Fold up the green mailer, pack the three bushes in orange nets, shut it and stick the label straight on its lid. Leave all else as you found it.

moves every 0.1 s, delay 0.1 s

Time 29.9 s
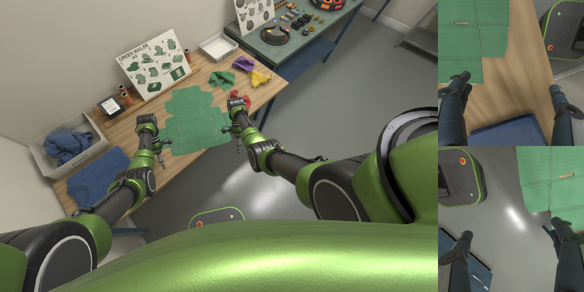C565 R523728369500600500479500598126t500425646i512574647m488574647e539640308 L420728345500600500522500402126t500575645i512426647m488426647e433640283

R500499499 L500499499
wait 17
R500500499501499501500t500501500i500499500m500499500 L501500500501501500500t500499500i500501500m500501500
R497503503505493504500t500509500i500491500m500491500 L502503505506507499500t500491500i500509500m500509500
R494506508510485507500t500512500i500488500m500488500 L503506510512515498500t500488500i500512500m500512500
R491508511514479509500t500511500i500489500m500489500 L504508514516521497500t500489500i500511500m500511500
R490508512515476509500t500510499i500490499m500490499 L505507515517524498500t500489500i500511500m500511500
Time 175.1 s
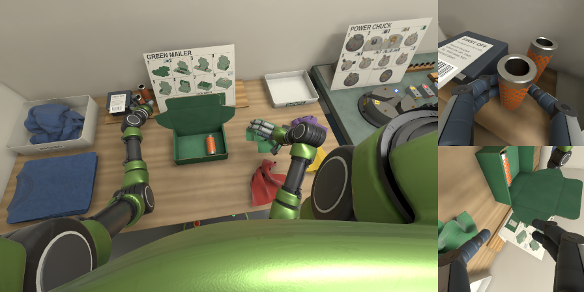C564 R540665349427545551448415501070t500456645i512543646m488543647e544652243 L394689403454550574585501553038t500532646i512477647m488475646e431646271

Lt500495499i500503499m500502499
Lt500485496i500509497m500509497
Lt500476492i500515494m500517495
Lt500475491i500518493m500519494
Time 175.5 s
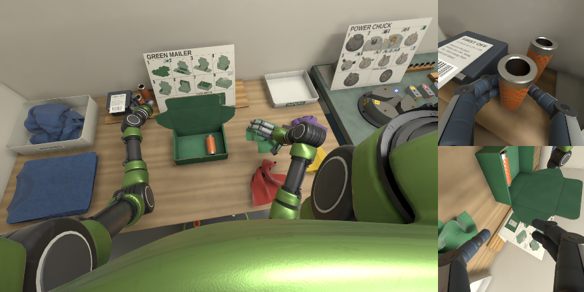C564 R540665349427545551448415501070t500456645i512543646m488543647e544652243 L395689403454550574585501553034t500530645i512480647m488477646e431646271

Li500519493m500520494
hold
L501498498
hold
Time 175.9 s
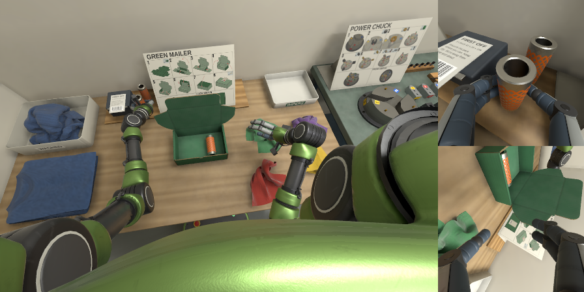C564 R540665349427545551448415501070t500456645i512543646m488543647e544652243 L395689403454550574585501553032t500528644i512481646m488477646e431646271

hold
hold
L500494499
L500486499
L500465497
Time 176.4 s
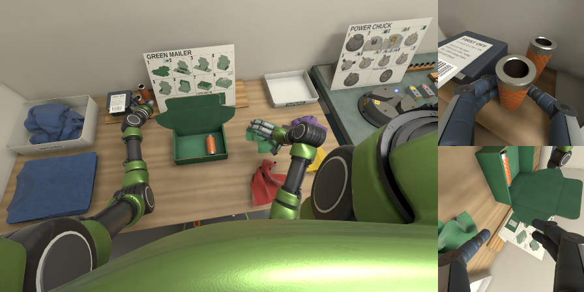C564 R540665348427545551448415501070t500456645i512543646m488543647e544652243 L395689402454550573585501553032t500528644i512481646m488477646e432646271

L502443493500501501500
L507434480496506507500t500483495i500511496m500524492
L512442466491512514500t500491498i500507498m500511497
L515460454486518521500t500493499i500507499m500507499
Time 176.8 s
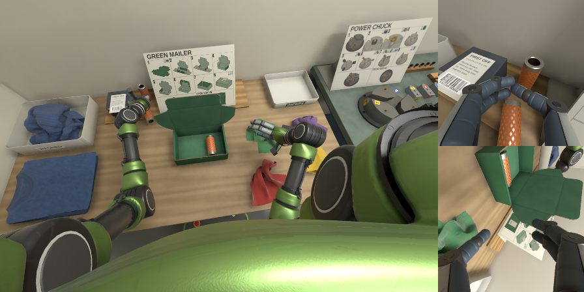C564 R540665348427545551448415501070t500456645i512543646m488543647e544652243 L396675401455550574586503551000t500507637i512498640m488495641e432648268

L515478455486518522500t500509507i500494506m500493506
L510491468490513515500t500508507i500494506m500494506
Li500497504m500496504
Lt500500503i500501502m500501502
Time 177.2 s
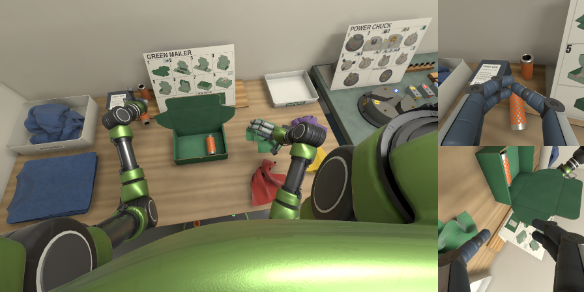C564 R540665349427545551448415501070t500456645i512543646m488543647e544652243 L400664388458550575590528533000t500511643i512495645m488494645e435650260

Lt500497501m500504500
Lt500495500i500502500m500503500
L500499499t500494500
Lt500494500
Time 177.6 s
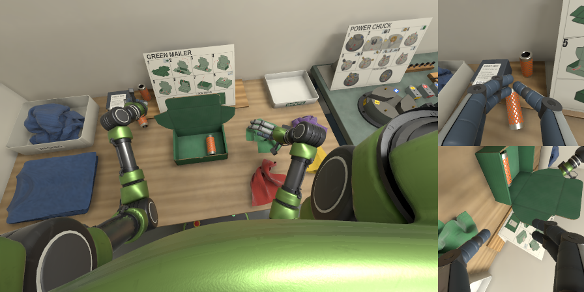C564 R540665349427545551448415501070t500456645i512543646m488543647e544652243 L400664387458551575591530530000t500511646i512496647m488495646e435650259

Lt500493497i500506497m500506498
Lt500486492i500512494m500512494
Lt500484490i500514493m500514493
Lt500483490i500514493m500514493
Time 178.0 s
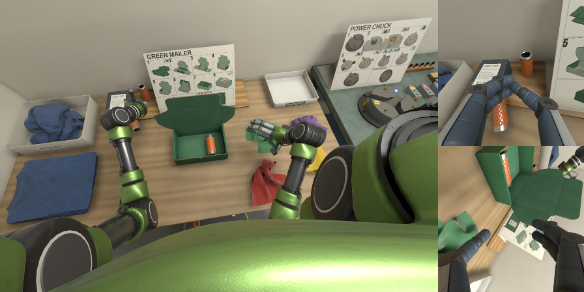C564 R540665349427545551448415501070t500456645i512543646m488543647e544652243 L400664387458551575591530530000t500505644i512498646m488498646e435650260

Lt500490495i500508496m500508496
Lt500497499i500503499m500503499
Lt500502501i500499501m500499501
Li500499500
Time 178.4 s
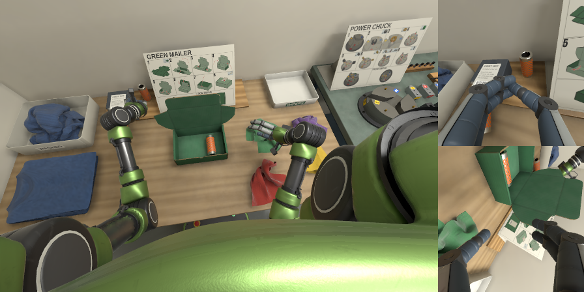C564 R540665349427545551448415501070t500456645i512543646m488543647e544652243 L400664387458551575591530530000t500504644i512499645m488499645e435650260

Lt500501500m500499500
hold
hold
hold
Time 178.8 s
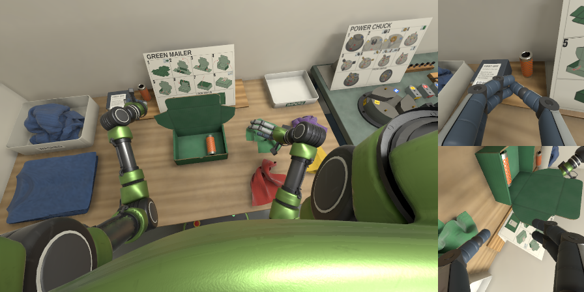C564 R540665349427545551448415501070t500456645i512543646m488543647e544652243 L400664387458551575591530530000t500506644i512497646m488497646e435650260

Lm500501500
Lt500499500
hold
hold
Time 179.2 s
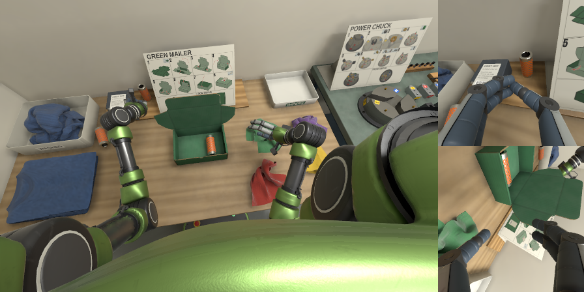C564 R540665349427545551448415501070t500456645i512543646m488543647e544652243 L400664387458551575591530530000t500506644i512497646m488497646e435650260

hold
Li500501500
hold
hold
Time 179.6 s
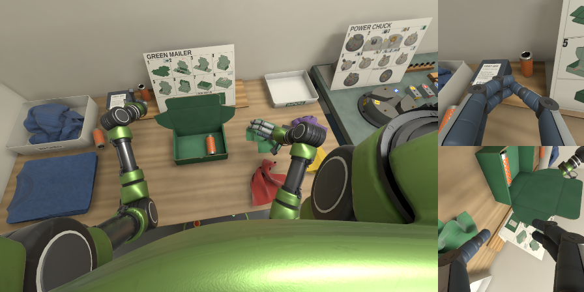C564 R540665349427545551448415501070t500456645i512543646m488543647e544652243 L400664387458551575591530530000t500506644i512497646m488497646e435650260

hold
hold
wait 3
L498500497499501502500
L487502487492508510500t500503500i500497500m500497500
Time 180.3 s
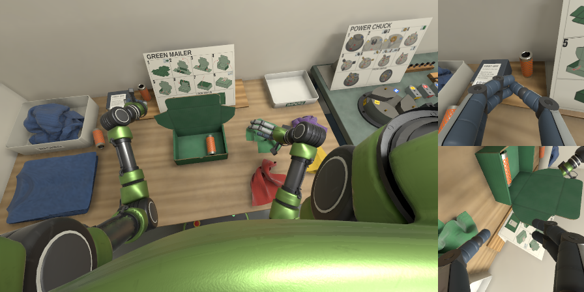C564 R540665349427545551448415501070t500456645i512543646m488543647e544652243 L400664387458551575591530530000t500506644i512497646m488497646e435650260

L474505476483516519500t500515502i500485502m500485502
L464506468477522526500t500524501i500475501m500475501
L460508464474525529500t500527500i500471500m500471500
L459508463473527530500
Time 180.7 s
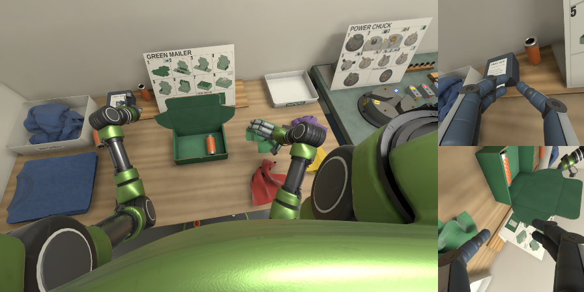C564 R540665349427545551448415501070t500456645i512543646m488543647e544652243 L392666379460555573585552507023t500522646i512482647m488482647e433650261

L458508463473528530500
L459508463473529529500t500503500
L460509464473530528500
L462510467474531527500
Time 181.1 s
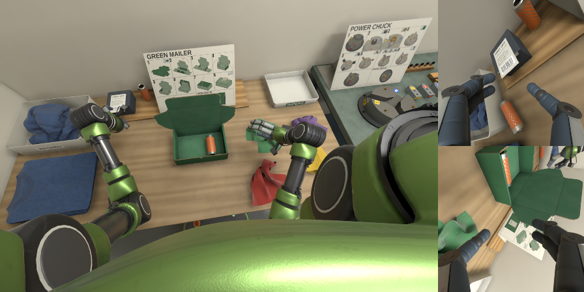C564 R540665349427545551448415501070t500456645i512543646m488543647e544652243 L379669368463563568559573465053t500536645i512466646m488466646e429649263

L465511470474532527500
L468511474474533527500
L471512477475533526500
L474512481475534525500
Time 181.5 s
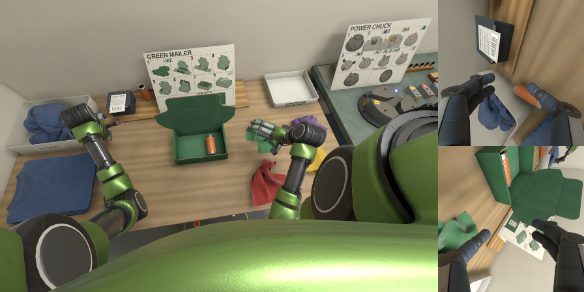C564 R540665349427545551448415501070t500456645i512543646m488543647e544652243 L369673359466570563523571434053t500536645i512465646m488465646e426648265

L477513483476535525500
L479514486476536524500
L481514487477537523500
L482515489477537522500
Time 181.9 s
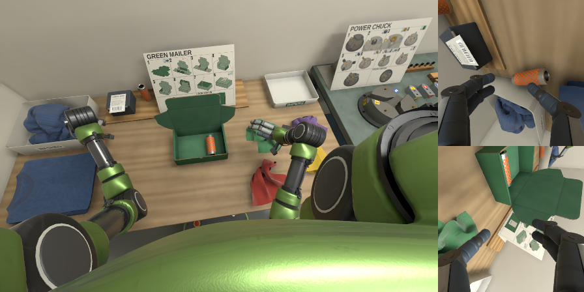C564 R540665349427545551448415501070t500456645i512543646m488543647e544652243 L360678353469577555469547417053t500536645i512465646m488465646e426647265

L483515490478538522500
L484515491478539521500
L485514492480538519500
L487512493483532516500
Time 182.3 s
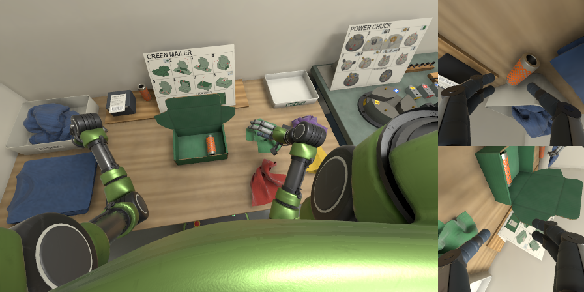C564 R540665349427545551448415501070t500456645i512543646m488543647e544652243 L354683350473583548428515432053t500536645i512465646m488465646e427648263

L490509494487524512500
L494505496493515507500
hold
hold
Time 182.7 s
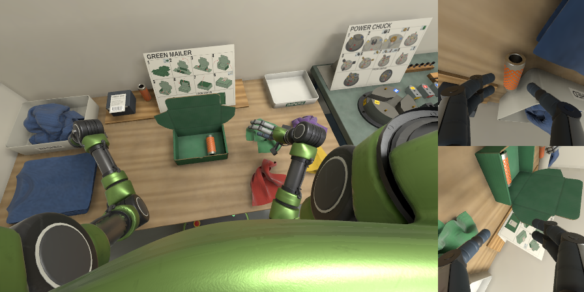C564 R540665349427545551448415501070t500456645i512543646m488543647e544652243 L351686349474587543412497453053t500536645i512465646m488465646e427649261

hold
L501499499
hold
L500506502
L497517508
L495527513
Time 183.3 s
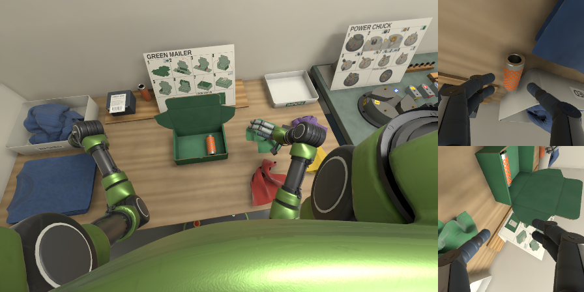C564 R540665349427545551448415501070t500456645i512543646m488543647e544652243 L351686349474586543411497454053t500536645i512465646m488465646e427649261

L493529515
L494527513
L495521510
L496514506t500501500
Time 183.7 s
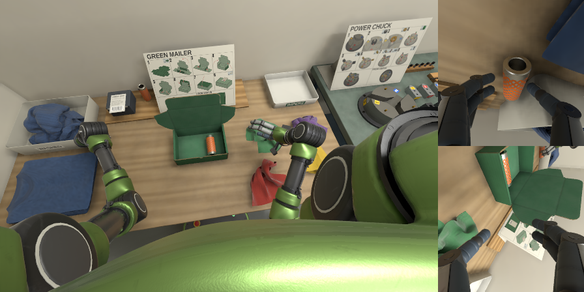C564 R540665349427545551448415501070t500456645i512543646m488543647e544652243 L349696353474587543411497454053t500535645i512465646m488465646e425648264

L498508503500501500500
hold
hold
hold
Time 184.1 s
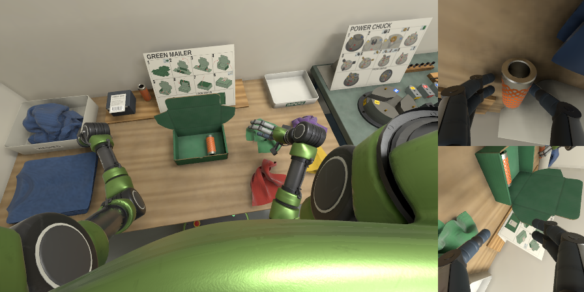C564 R540665349427545551448415501070t500456645i512543646m488543647e544652243 L348699355474586543411497454053t500536645i512465646m488465646e424647266

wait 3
Lt500495500i500505500m500505500
hold
hold
Lt500501500i500505500m500505500
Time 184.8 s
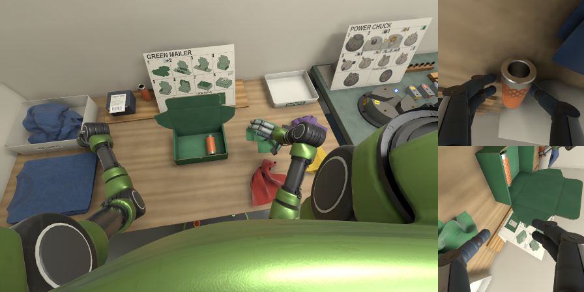C564 R540665349427545551448415501070t500456645i512543646m488543647e544652243 L348699355475587543411497454048t500534645i512468646m488469646e424647266

Lm500505500
Li500504500m500505500
Li500505500m500505500
Lm500505500
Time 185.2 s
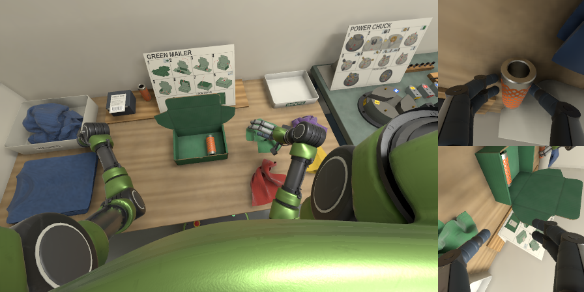C564 R540665349427545551448415501070t500456645i512543646m488543647e544652243 L348699355475587543411497455045t500535645i512472646m488474646e424647266

Li500504500m500505500
Li500504500m500505500
Li500504500m500505500
Li500504500m500499500
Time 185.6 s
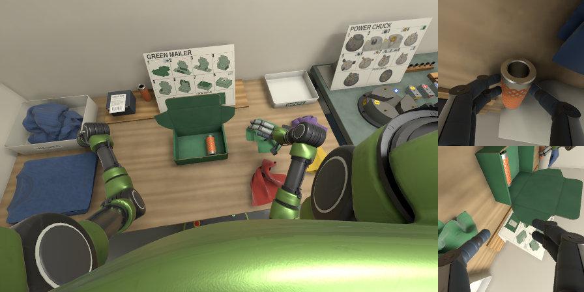C564 R540665349427545551448415501070t500456645i512543646m488543647e544652243 L348700355475587543411497455041t500535645i512476646m488479647e424647266

Li500504500m500499500
Li500504500
Li500504500
Li500504500
Lt500497500i500501500m500503500
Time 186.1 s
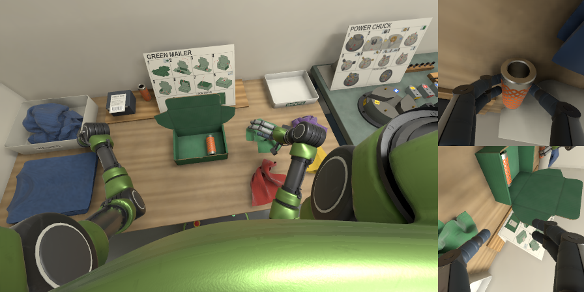C564 R540665349427545551448415501070t500456645i512543646m488543647e544652243 L348700355475587543411497455039t500535645i512480646m488478647e424647266

Lt500489498i500507498m500509498
Lt500480495i500513495m500514495
Lt500480494i500515494m500515494
Lt500484496i500512496m500512496
Lt500483496i500514496m500514496
Lt500480495i500515495m500516495
Lt500483496i500514495m500514495
hold
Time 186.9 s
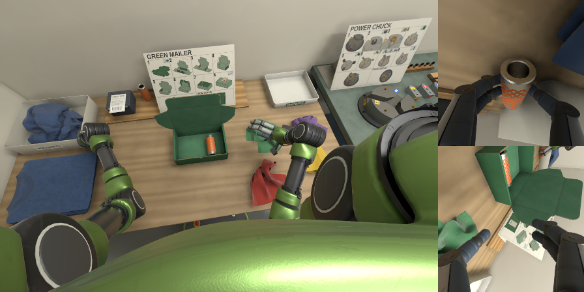C564 R540665349427545551448415501070t500456645i512543646m488543647e544652243 L348700355475587543411497454034t500532645i512482646m488480646e424647266

Lt500481495i500516494m500516494
Lt500477493i500518493m500519493
L501495500t500476493i500519493
L503491500
L506484500
L509476499
L510470498
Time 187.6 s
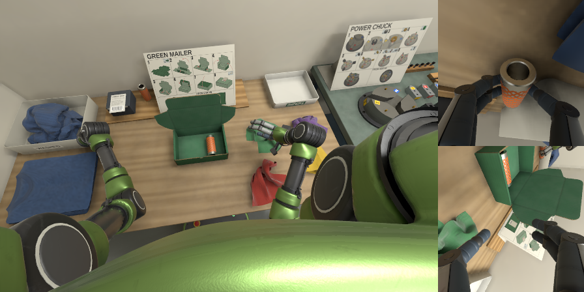C565 R540665348427545551448415501070t500456645i512543646m488543647e545652243 L349698355475587543411497455034t500532645i512482646m488480647e425647266

L511466496
L508473497
hold
hold
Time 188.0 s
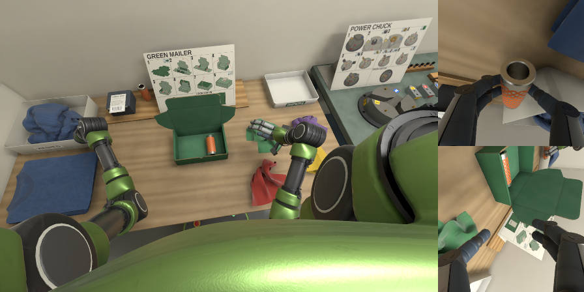C564 R540665348427545551448415501070t500456645i512543646m488543647e544652243 L352689354475587543411497454034t500532645i512482646m488480647e426648265

hold
hold
hold
L508475497
L516455495
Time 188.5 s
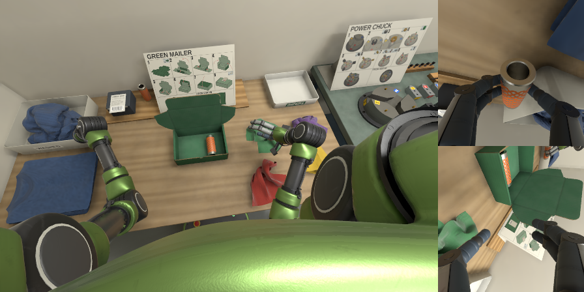C564 R540665348427545551448415501070t500456645i512543646m488543647e545652243 L352688354475587543411497455034t500532645i512482646m488480647e426648264

L530444492501501501500
L542449489501502501500
L555463486502503501500
L563476485502504501500
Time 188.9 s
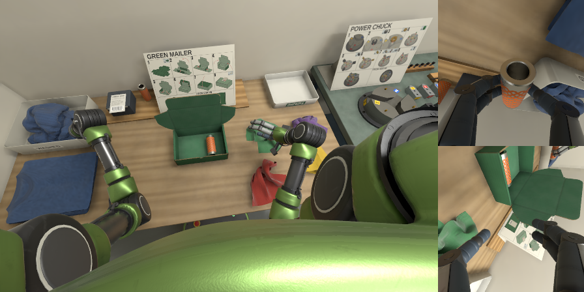C564 R540665348427545551448415501070t500456645i512543646m488543647e545652243 L361673352475586544411496455034t500532645i512482646m488480647e429649262

L568487484503505501500
L570492483503505500500
L571496483503505500500
L571497483503505500500
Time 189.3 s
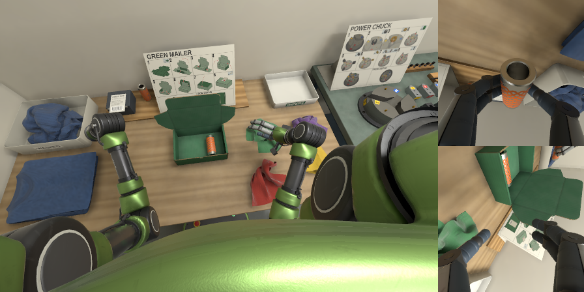C564 R540665349427545551448415501070t500456645i512543646m488543647e544652243 L383669348476585548408497460034t500532645i512482646m488480647e437652253

L570497483503505501500
L570497483503505501500
L570497484503506500500
L571498485503506500500
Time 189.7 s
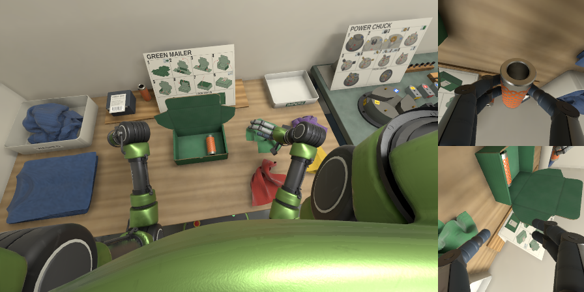C564 R540665349427545551448415501070t500456645i512543646m488543647e544652243 L405668343478583552407497465034t500532645i512482646m488480647e442653241

L571498487504506500500
L571499490504506500500
L571501494504506500500
L571502498504507500500
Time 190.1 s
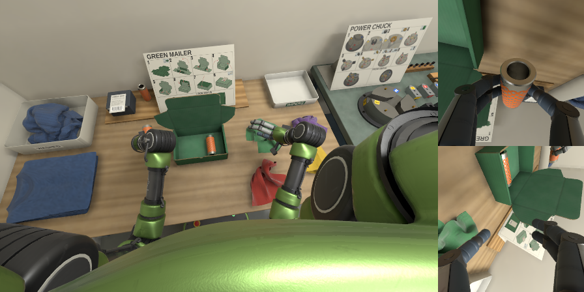C564 R540665349427545551448415501070t500456645i512543646m488543647e544652243 L428668340481581556404498471034t500532645i512482646m488480647e442653234

L572503501504508500500
L572504503505508500500
L572505504504508500500
L569508505504508498500
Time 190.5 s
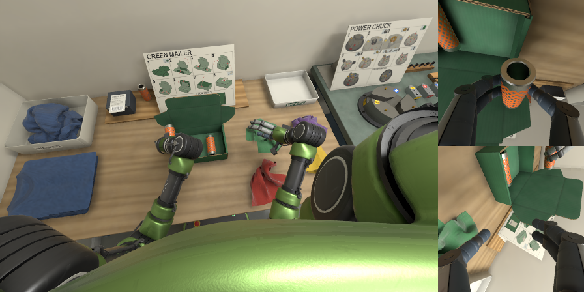C564 R540665349427545551448415501070t500456645i512543646m488543647e544652243 L451670340486578561402499478034t500532645i512482646m488480647e442653235

L563518505501507492500
L553531505498506484500m500520492
L535547505493506476500
L517557504490505472500
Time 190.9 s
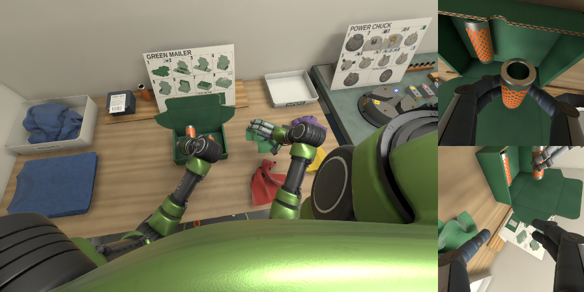C564 R540665349427545551448415501070t500456645i512543646m488543647e544652243 L471677343498578562401509486034t500532645i512482646m488480647e444653240

L504555502490504477500
L500545500493502486500
L505528499
L512514499498500498500
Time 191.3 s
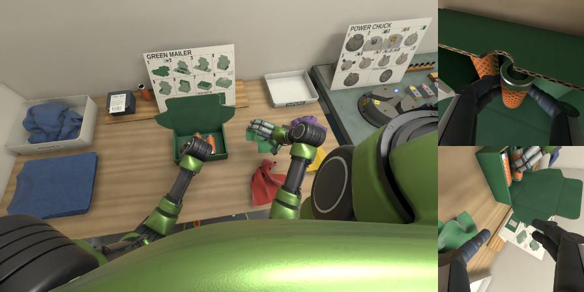C564 R540665349427545551448415501070t500456645i512543646m488543647e544652243 L475694344519582554405530488034t500532645i512482646m488481646e443653239

L517504501
L519500501
L521500501
L520500502
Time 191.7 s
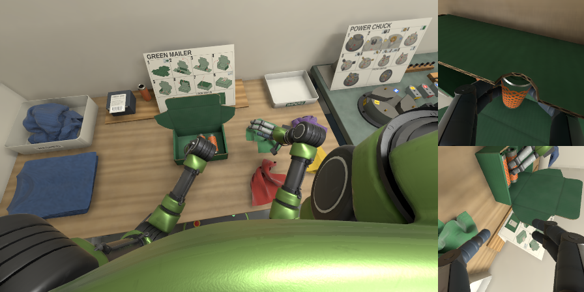C564 R540665349427545551448415501070t500456645i512543646m488543647e544652243 L480697344520583553406531487034t500532645i512482646m488481646e444653241

L514499501
L507501499
L502501498
hold
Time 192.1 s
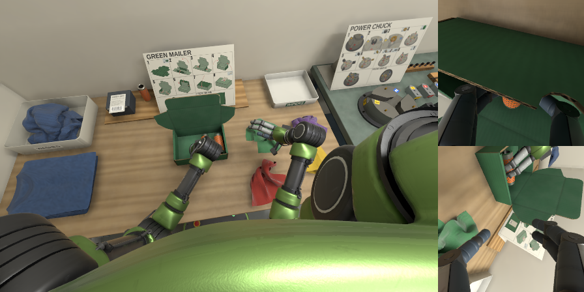C564 R540665349427545551448415501070t500456645i512543646m488543647e544652243 L484698345519583553406530487034t500532645i512482646m488481646e446653243

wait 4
L499498499
hold
hold
L499500499t500487498i500510497m500510497
L499499499t500501500i500501500m500501500
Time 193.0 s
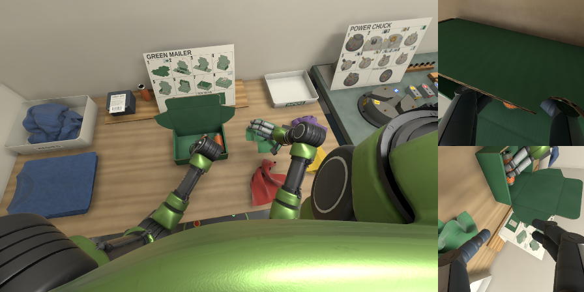C564 R540665349427545551448415501070t500456645i512543646m488543647e544652243 L484698345520583553406531487034t500532645i512482646m488481646e446653243

L499497499t500502500i500499500m500499500
L499492499502500501500t500503500i500498500m500498500
L500472498509498507500t500503500i500497499m500496499
L500452495518495515500t500507500i500488500m500488500
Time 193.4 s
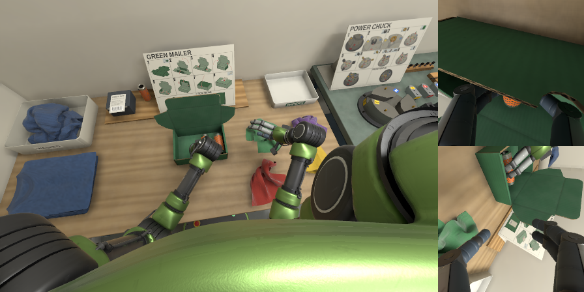C564 R540665349427545551448415501070t500456645i512543646m488543647e544652243 L484697345519582554405530487040t500536645i512480647m488479647e446653243

L494440493525489518500t500517500i500477500m500478500
L483441491528484516500i500477500m500478500
L466454491524477502500t500508500
L451469492519474487500t500499500
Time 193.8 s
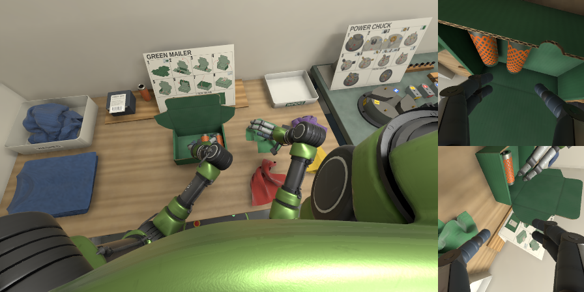C564 R540665349427545551448415501070t500456645i512543646m488543647e544652243 L481679344498567574403517481075t500551645i512459647m488459647e445653241

L442484492514472474500t500496500
L439492492511473467500
L440497492509473464500
L441498492508474463500
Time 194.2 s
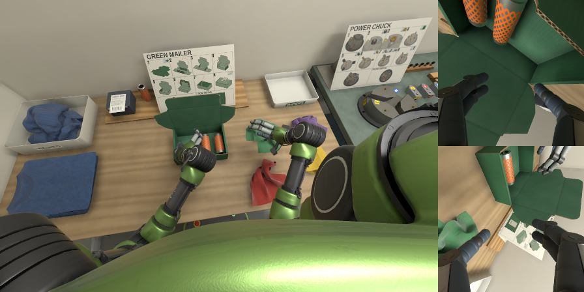C564 R540665349427545551448415501070t500456645i512543646m488543647e544652243 L463673342491556582421546459076t500548645i512455646m488454647e440653233

L442499493507475462500
L442499495507475462500
L443499499507476462500
L446499505507476462500
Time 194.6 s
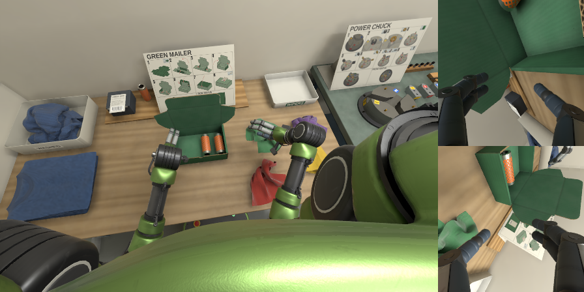C564 R540665349427545551448415501070t500456645i512543646m488543647e544652244 L443673340491554584462576447076t500548645i512455646m488454647e439652222

L449500514507476461500
L453500525507476461500
L457501538507477461500
L461502549507477461500
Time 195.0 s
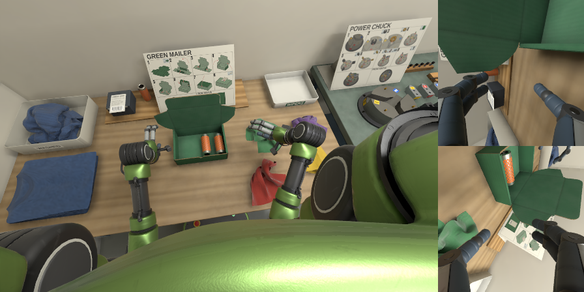C564 R540665349427545551448415501070t500456645i512543646m488543647e544652244 L427673346491552585513585450076t500548645i512455646m488454647e444653224

L465503559507478461500
L467504565507478460500
L469504569507478460500
L469503569506478460500
